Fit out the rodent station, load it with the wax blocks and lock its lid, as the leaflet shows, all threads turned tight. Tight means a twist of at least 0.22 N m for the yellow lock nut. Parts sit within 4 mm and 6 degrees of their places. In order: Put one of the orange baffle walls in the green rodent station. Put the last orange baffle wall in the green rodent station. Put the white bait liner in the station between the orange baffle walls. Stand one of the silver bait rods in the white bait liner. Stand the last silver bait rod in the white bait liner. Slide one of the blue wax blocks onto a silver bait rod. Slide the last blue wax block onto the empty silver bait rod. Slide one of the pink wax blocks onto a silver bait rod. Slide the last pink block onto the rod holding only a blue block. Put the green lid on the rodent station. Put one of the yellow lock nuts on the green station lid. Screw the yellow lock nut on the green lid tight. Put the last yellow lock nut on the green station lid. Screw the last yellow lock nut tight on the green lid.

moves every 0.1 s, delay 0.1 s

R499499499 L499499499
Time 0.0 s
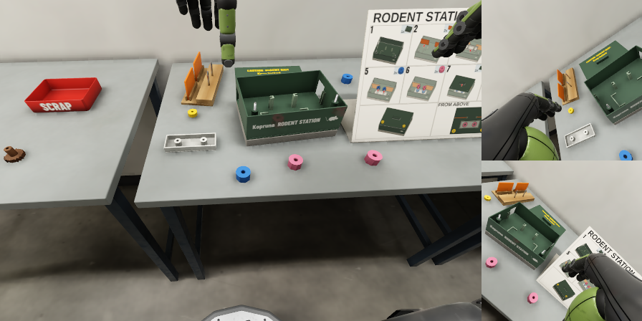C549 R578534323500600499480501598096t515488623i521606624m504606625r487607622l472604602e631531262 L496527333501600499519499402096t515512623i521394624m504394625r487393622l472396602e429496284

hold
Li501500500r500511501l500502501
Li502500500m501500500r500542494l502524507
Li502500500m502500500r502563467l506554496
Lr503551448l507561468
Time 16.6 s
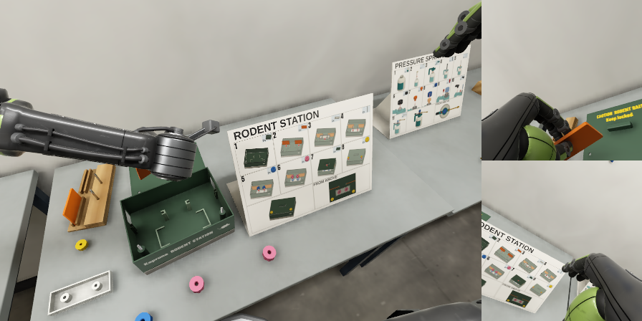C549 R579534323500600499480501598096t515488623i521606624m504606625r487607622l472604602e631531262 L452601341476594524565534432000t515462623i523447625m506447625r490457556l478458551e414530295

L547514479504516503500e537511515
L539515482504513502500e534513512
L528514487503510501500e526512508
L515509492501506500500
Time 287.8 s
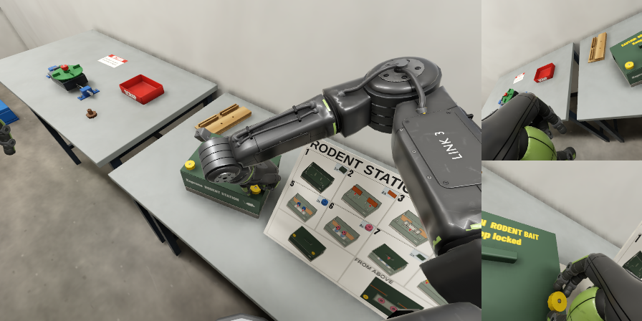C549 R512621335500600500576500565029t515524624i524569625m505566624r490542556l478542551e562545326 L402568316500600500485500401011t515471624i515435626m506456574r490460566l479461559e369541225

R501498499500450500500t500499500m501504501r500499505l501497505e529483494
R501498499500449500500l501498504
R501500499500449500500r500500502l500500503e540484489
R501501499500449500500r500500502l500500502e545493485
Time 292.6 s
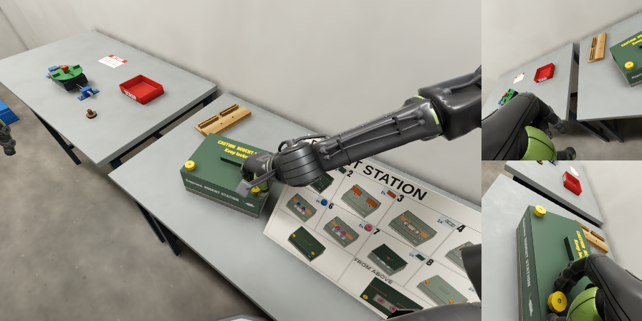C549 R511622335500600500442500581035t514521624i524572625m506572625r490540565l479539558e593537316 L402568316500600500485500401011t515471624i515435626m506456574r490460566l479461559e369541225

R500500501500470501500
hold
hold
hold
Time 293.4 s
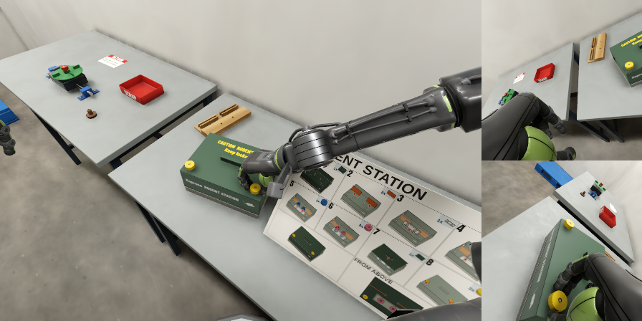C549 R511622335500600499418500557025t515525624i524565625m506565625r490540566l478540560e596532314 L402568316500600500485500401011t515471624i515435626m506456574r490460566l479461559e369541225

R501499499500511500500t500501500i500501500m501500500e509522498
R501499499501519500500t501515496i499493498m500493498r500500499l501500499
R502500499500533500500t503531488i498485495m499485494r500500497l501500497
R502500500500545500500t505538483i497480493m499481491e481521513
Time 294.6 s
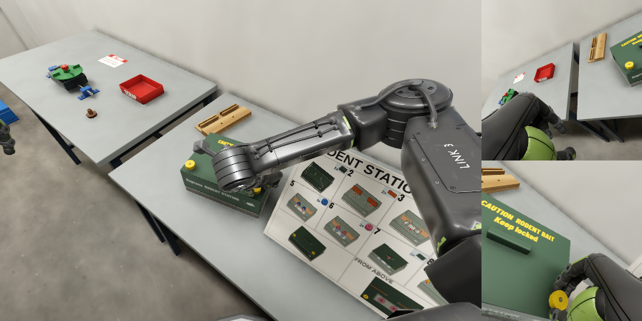C549 R511622335499600500568500573018t514529624i524563625m505562624r490540558l478541553e570552325 L402568316500600500485500401011t515471624i515435626m506456574r490460566l479461559e369541226

R502498500500531499500t504517495r500501498
Rt503516495i498492497m500494497l500501499
R502498500499502500500t504520493i498490496m500492496r500502499e498497501
Rt504521493i498489496m500491496e499496500
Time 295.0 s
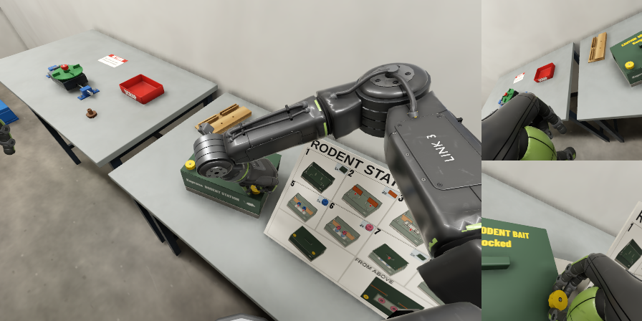C549 R512622335501600500590499545019t515529624i524563625m505562624r490542556l478542551e560547326 L402568316500600500485500401011t515471624i515435626m506456574r490460566l479461559e369541225

Rt504525491i498487496m500490496
Rt503521493i498489497m500491497
R502498500501499500500t501507498i499496499m500497499
R502498500501497500500t500499500i500501500m500501500
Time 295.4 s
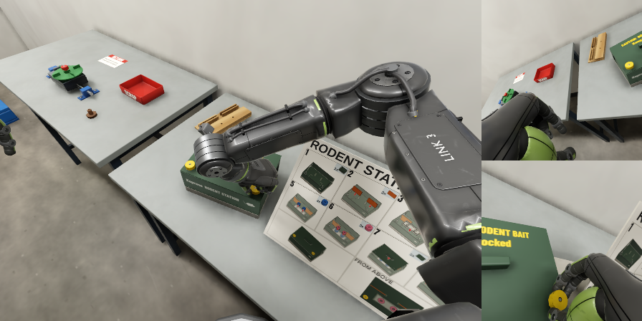C549 R512623335500600500590500544018t515529624i524563625m505562625r490543556l478542551e559547326 L402568316500600500485500401011t515471624i515435626m506456574r490460566l479461559e369541225

R502497500500488500500t500497500i500504500m500504500r500499500
R501496500500477500500t500496500i500506500m500506500
R501497500500465500500t500495500i500506500m500508500r500499502l501498502e514486498
R501498500500455500500i500504500r500498506l500499503
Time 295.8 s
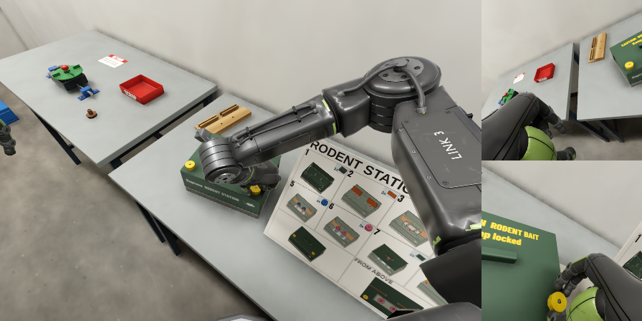C549 R512622335500600500576500565028t515524624i524568625m505567625r490542556l478542551e561545326 L402568316500600500485500401011t515471624i515435626m506456574r490460566l479461559e369541225

R501499499500450500500t500498500i500503500m501503500r500499506l501498505e529484494
R501499499500449500500l500499503
R501500499500449500500r500500502l501498503e539484489
R500500499500449500500r500500502l501499503e545493485
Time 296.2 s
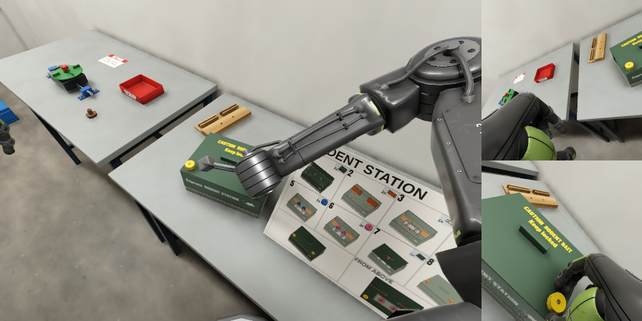C549 R512621336500600500514500599035t515522624i524571625m506571625r490541562l478540556e574538324 L402568316500600500485500401011t515471624i515435626m506456574r490460566l479461559e369541225

R500499499499449500500e552506480
R501500498500449499500r500500502l500500502
R501500499500449500500r500500502
R500501500500453501500
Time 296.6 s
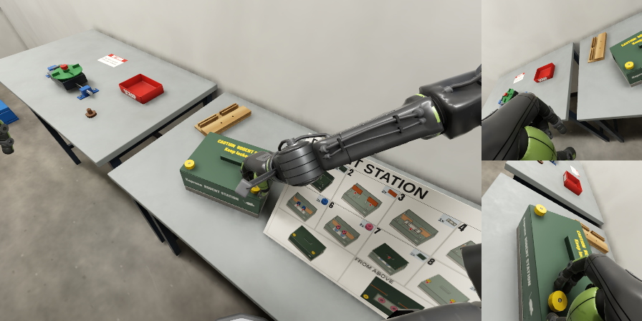C549 R511621335501600500441500581035t515522624i524572625m506571625r491540565l479539559e592536316 L402567316500600500485500401011t515471624i515435626m506456574r490460566l479461559e369541225

R500501501500471501500
R501499501500490501500
R501499500
hold
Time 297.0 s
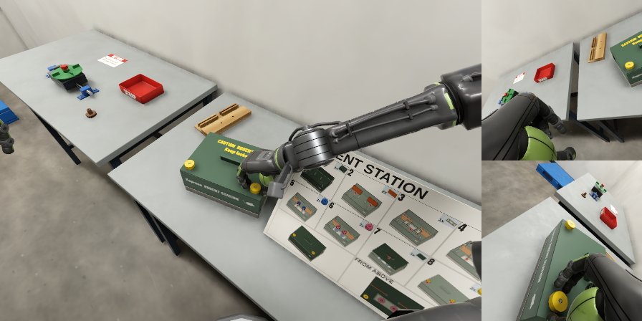C549 R511622335499600499417500555035t515521624i524572625m506571625r490541566l479539559e596531313 L402567316500600500485500401011t515471624i515435626m506456574r490460566l479461559e369541225

Rt500505500i500495500m500496500
Rt500510500i500491500
R501500500500502500500t500506500i500496500m500496500e501506501
R501500500500504500500t500498500i499496500m500496500e505510500
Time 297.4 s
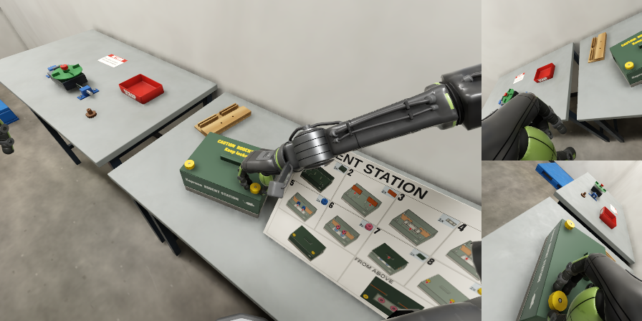C549 R511622335499600499417500556025t515526624i524566625m506568625r490541566l479539559e596531313 L402567316500600500485500401011t515471624i515435626m506456574r490460566l479461559e369541225

R501499500500505500500t500497500i499497500m500496500e506513499
R501500499500511500500i500497500m500496500e506520499
R501500499500520500500t501517496i499494498m500495498r500500499
R502500499500533500500t504538485i498484494m499486493r500500497l500501498
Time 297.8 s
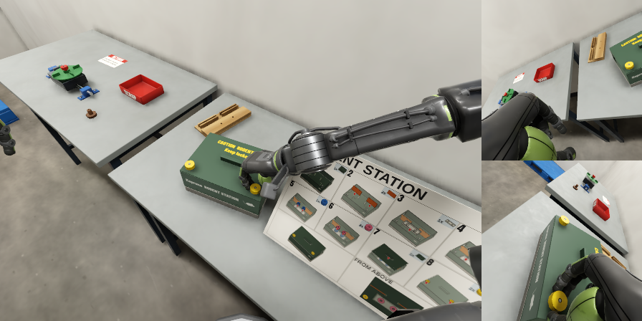C549 R511622335500600499425500567024t515524624i524563625m506563625r490541566l479539559e598537313 L402568316500600500485500401011t515471624i515435626m506456574r490460566l479461559e369541225

R502499499500544500500t507551471i496476488m499478487l501500497
R501499500501550500500t508548472i496475488r500500497l501501497
R500499500501551500500t510547473i495473488m501478489r499500497l501501497e459517520
R499498501501551500500t513539479i494476490m503489496e454509520
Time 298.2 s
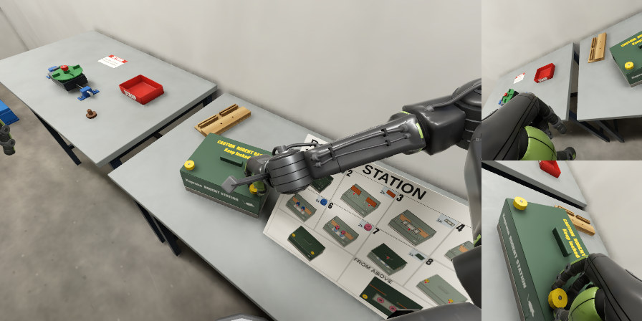C549 R511623335499600499480501598011t509533622i525563625m501555620r491541562l479539556e592547318 L401568316500600500485500401011t515471624i515435626m506456574r490460566l479461559e368541226

R500498502501552500500t512534484i496479492m504493498r500500497l500500498e453506517
R500498502500552500500t511528489i499481494m503497499l500500498
R499499502500552500500t507521493i502485496m503502501r500501497l500500498e458508509
R498499502500551500500t506513497i499489497m502505502l500501498e456492507
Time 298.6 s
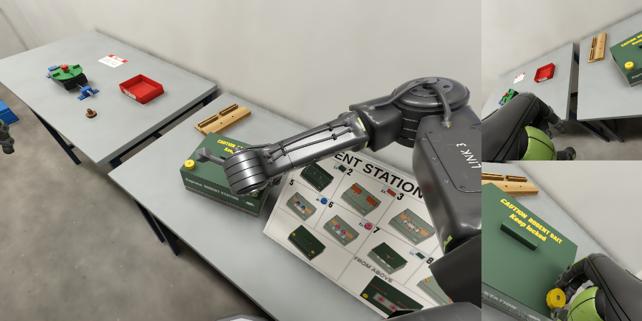C549 R512622335499600499553501585013t512531623i524565626m505556622r490541559l479540553e574551325 L401567316500600500485500401011t515471624i515435626m506456574r490460566l479461559e369541226

R499499503500548500500t506509498i498491497m501505502r500501498l500501498e460478505 Le500500500
R499499503501531500500t507506499i498492498m501505502r500501498e474482504
R500498503501512500500t508505499i499494498l500501499
Rt509506499i499493498r499501500l500501500
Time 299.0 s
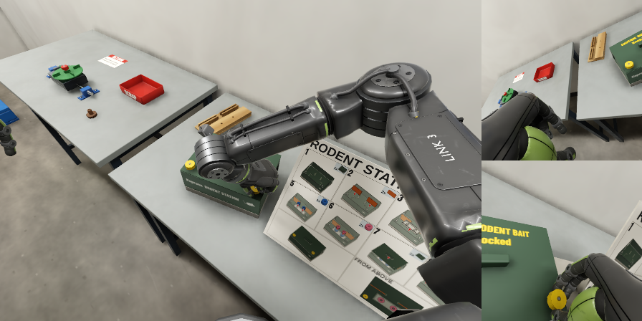C549 R512623335500600500589499545018t511530624i524564626m506562625r490542556l478541551e560547327 L402568316500600500485500401011t515471624i515435626m506456574r490460566l479461559e369541226

Rt508510498i498489497m500496499
Rt506510498i499492498
R500499502500499500500t502504499i500498499m500499499r501500500
R500499501500497500500t500499500i500502500m500503500
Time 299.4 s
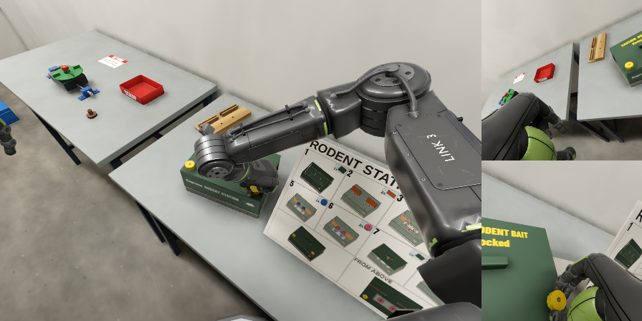C549 R512623335500600500590500544019t512528624i524563625m506561625r490542557l478542551e559547326 L402568316500600500485500401011t515471624i515435626m506456574r490460566l479461559e369541226

R500497501500488500500t500497500i500504500m500505500
R501496502500477500500t500495500i500506500m500506500
R501497501500464500500t502494500i500507500m500508500r499499502l501498502e515485498
R501498499500455500500t502496500r499498506l500499503
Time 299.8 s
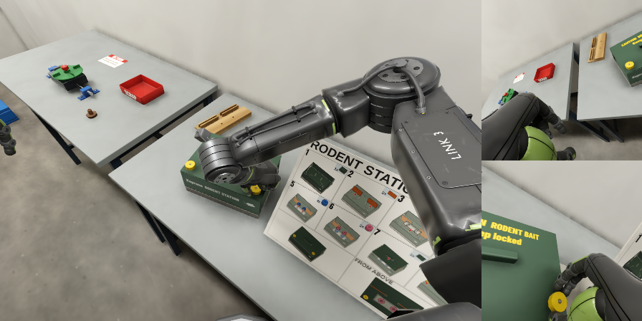C549 R512622336500600500576500565028t512524624i524568625m506567625r491542557l478542551e561545326 L402568316500600500485500401011t515471624i515435626m506456574r490460566l479461559e369541225

R501499499500450500500t502499500m500503501l500498505e529483494
R501498500500449500500
R501499500500449500500t501500500r500500502e540484489
R501500499500450500500r500500502l501500502e545494485
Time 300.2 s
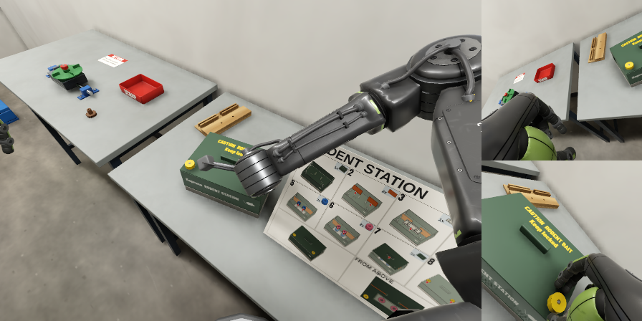C549 R511621336500600500513500599035t514522624i524572625m506572626r490540562l478539556e573537324 L402567316500600500485500401011t515471624i515435626m506456574r490460566l479461559e369541226

R501500499500450500500r500500502e551506481
R502501498499449500500r500500502e546506479
R501500500500449500500r500500502l500500502
R500502500500452501500
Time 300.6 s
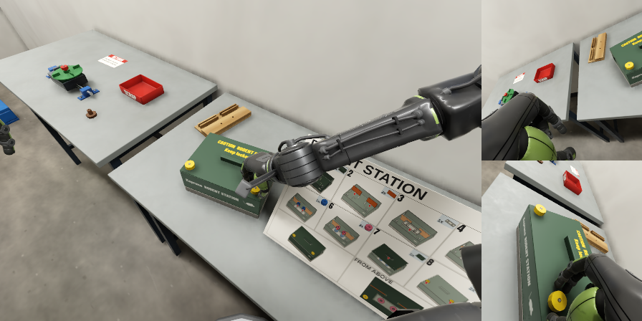C549 R511622335500600499442501581035t515522624i524572625m506572626r490540565l479540558e592537316 L402568316500600500485500401011t515471624i515435626m506456574r490460566l479461559e369541225

R500500501500470501500
hold
hold
hold
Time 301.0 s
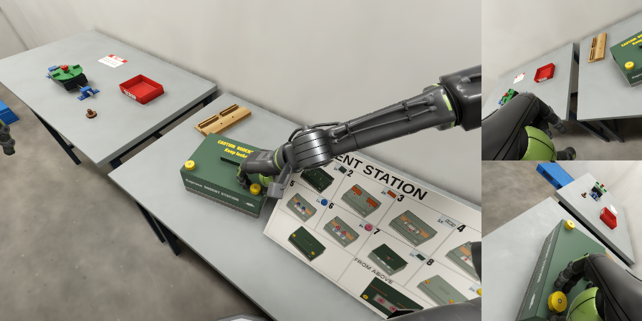C549 R511622335500600500417500555035t515522624i524572625m506572626r490540566l478539560e596531314 L402568316500600500485500401011t515471624i515435626m506456574r490460566l479461559e369541225

Rt500504500i500495500m500494500
R502500499500502500500
R502500499500504500500t500504500i500495500m500494500e505509499
R501500499500506501500t500504500i500495500m500495500e506513499
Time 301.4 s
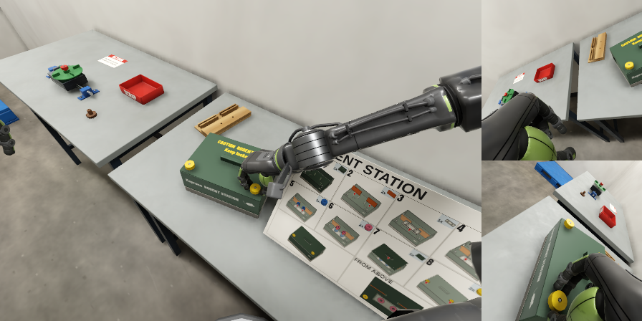C549 R511622335500600500418500557027t515525624i524568625m506566626r490540566l478539560e596532314 L402568316500600500485500401011t515471624i515435626m506456574r490460566l479461559e369541225

R501499499500511501500i500495500e509520498
R501499500500519500500t500499500i500499500m500499499
R502500499500533500500t502521494i499491497m499489495r500500499l501500499
R502500499500545500500t505539482i497481492m499481490r500500497l501500497
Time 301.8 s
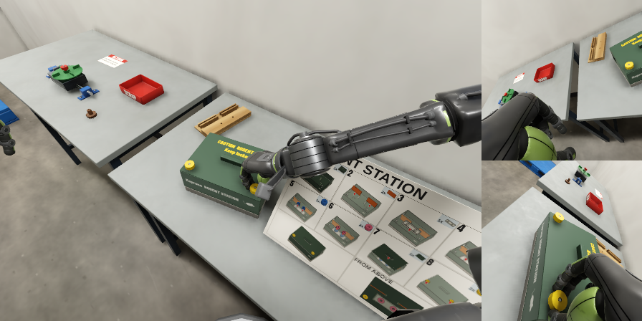C549 R511622335499600499433500574022t514526624i524565626m506563625r490540566l478539560e598539313 L402568316500600500485500401011t515471624i515435626m506456574r490460566l479461559e369541225

R501499499500550500500t507543477i496477490m499479489
R500499500500551500500t507538481i496479492m499482491r500500497l501500497e459516520
R500499500501551500500t507536483r500500497l500500498e452509520
R501499501501551500500t506533486i499481493m502486494l500500498e451509516
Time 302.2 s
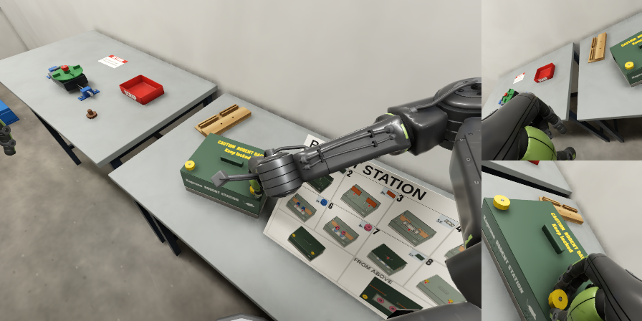C549 R511623335499600499499501600016t514530623i522564625m504560624r490540563l479539556e588549320 L402568316500600500485500401011t515471624i515435626m506456574r490460566l479461559e369541226

R501498501500551500500t505527489i500485495m501489495r500500497l500500498
R501499500500552500500t504521493i500489497m500492497l500501498e458508509
R501499500500551500500t504515496i499492498m500494498r500501497l500501498e458489508
R501498500500548499500t504511498i499494499m500496499r500501497l500501498e460477506
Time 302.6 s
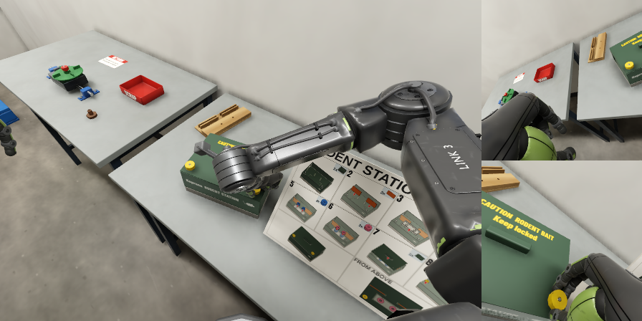C549 R512623335499600500568501573017t513529624i524563625m506560625r490540559l479540554e570553325 L402568316500600500485500401011t515471624i515435626m506456574r490460566l479461559e369541226

R501498501500531499500t504508498i499496499m500498499l500501498e475483503
R501499501500512500500t504507499i499497499r500501498
Rt504505499i499498499m500499500r500502500
Rt504508498i499496498m500498499l500500501
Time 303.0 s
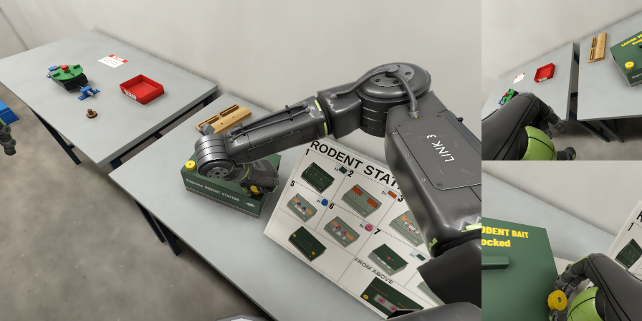C549 R512623335500600500590500544019t513528624i524563625m506561625r490541557l478541551e560547326 L402568316500600500485500401011t515471624i515435626m506456574r490460566l479461559e369541226

Rt503508498i499497499r500501500
R500499501500499500500t501503500i500499500m500499500r500499500l501500500
R501498501500496500500t500499500i500501500m500501500l500500499
R501497501500488500500t500497500i500503500m500503500
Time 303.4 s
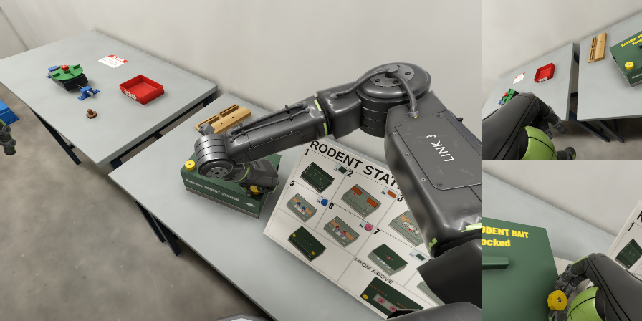C549 R512623335500600500589500545020t513527624i524564625m506561625r490542557l478541552e559547326 L402568316500600500485500401011t515471624i515435626m506456574r490460566l479461559e369541226

R501496501500477500500t500495500i500505500m500505500
R500497500500464500500t501494500i500508500m500510500r500500503l500500501e514484498
R501498500500455500500t501497500m500508500r500499504l501498505
R501499499500450500500t501499500i500503500l501499504e529483494
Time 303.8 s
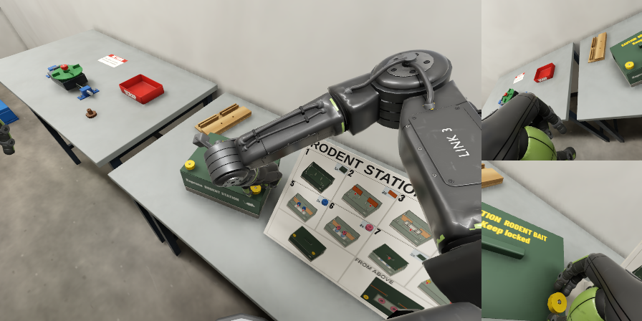C549 R512621336500600500564500577033t514521624i524570625m506569625r490541558l478541552e563542326 L402567316500600500485500401011t515471624i515435626m506456574r490460566l479461559e369540225

R501498500500450500500t501501500r500498504
R501499500500449500500l501499503e539484489
R501500499500449500500r500500502e546494485
R500500498500449500500r500500502l500499503e552507481
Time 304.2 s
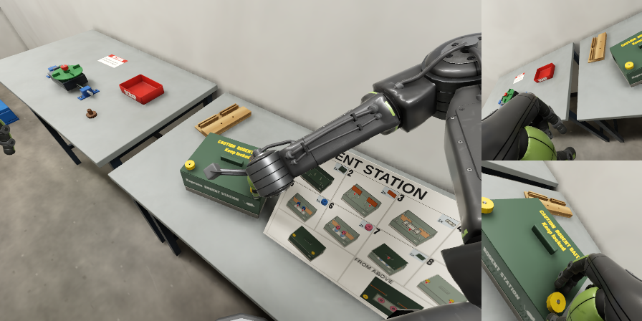C549 R511622336500600500495500600035t515522624i524572625m506572625r490539563l479539557e578536322 L402568316500600500485500401011t515471624i515435626m506456574r490460566l479461559e369541225

R501501498500449500500
R501500500500449501500r500500502
R501502500500453501500l500500501
R500501501500470501500
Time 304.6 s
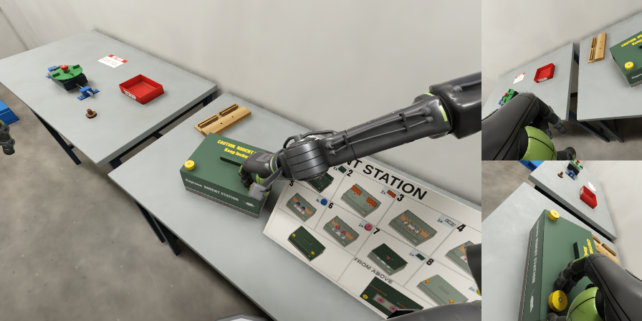C549 R511622335500600500428500569035t515522624i524572625m506572625r491539565l479539559e595535315 L402568316500600500485500401011t515471624i515435626m506456574r490460566l479461559e368541225

R500499501
hold
hold
Rt500505500i500495500m500496500
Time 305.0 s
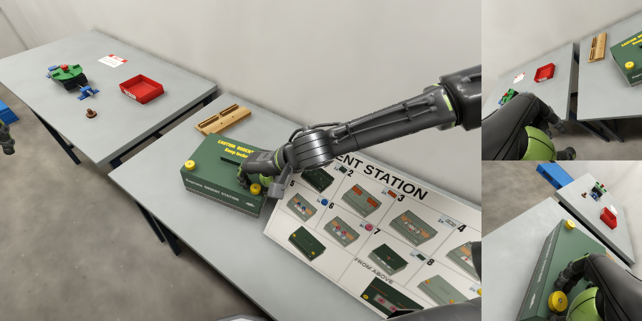C549 R511622335499600500417500555035t515522624i524572625m506572625r491540566l478539559e596531314 L402568316500600500485500401011t515471624i515435626m506456574r490460566l479461559e369541225

R501499500500502500500e502505500
R501499500500504500500t500505500i500495500m500496500e503509500
R501499500500506500500t501500500i500495500m500496500e506512499
R501499499500512500500t500499500i500496500m500496500e507520499
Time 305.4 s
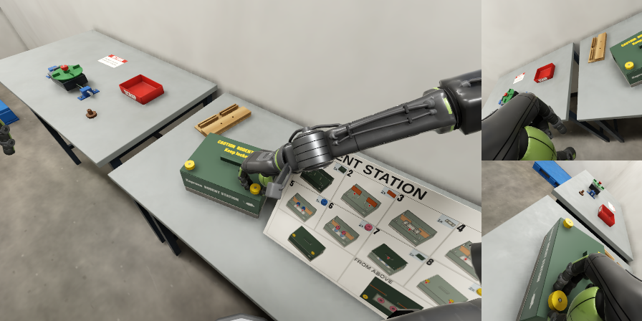C549 R511622335500600500419500559026t515526625i524566625m506568625r491540566l478539560e596533313 L402568316500600500485500401011t515471624i515435626m506456574r490460566l479461559e369541225

R502500499500520500500i500497500m500496500
R502500499500533500500t501516496i499494498m500495498r500501499l500500499
R502500500500544500500t504536486i498484494m500486493r500501498l501501498
R502499499500549500500t507549473i496475488m499479488r500500497l501501497
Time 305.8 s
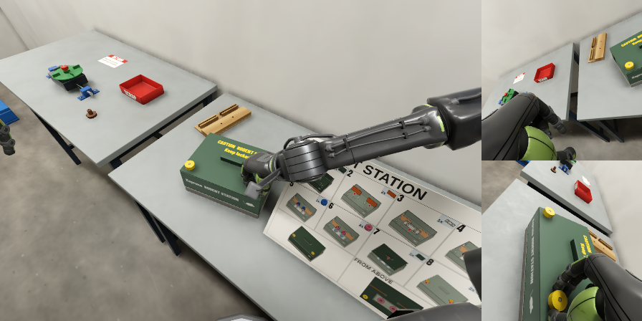C549 R511623335500600499446501584020t514529624i524564625m506563624r491540565l478539559e597542314 L402568316500600500485500401011t515471624i515435626m506456574r490460566l479461559e369541225

R501499500501551500500t508546475i496475489r500500497e461515520
R501499501501552500500t509543477m500482491r499500497l500500498e453509520
R502498501501552500500t508537482i497478491m503487494r499500497l500500498e453509516
R501498501501551500500t509533486i494483494m503491497r500500497l500500498
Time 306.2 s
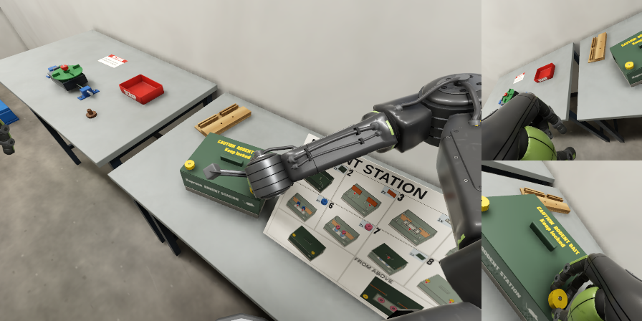C549 R512622335499600500518501598013t510532623i528561625m504558622r490540562l479540556e582548322 L402567316500600500485500401011t515471624i515435626m506456574r490460566l479461559e369540226

R500498501500551500500t511525490i493486495m501494498r500501497l501501498e459506509
R500498501500551500500t511518495i495490497m500497500r500501497l500501498e458488508
R500498502500548500500t511512497i496492498m500500501l500501498e461477505 Le500499499
R501498502500531500500t510509498i498494498m500502501r500501498l500500498e476481502
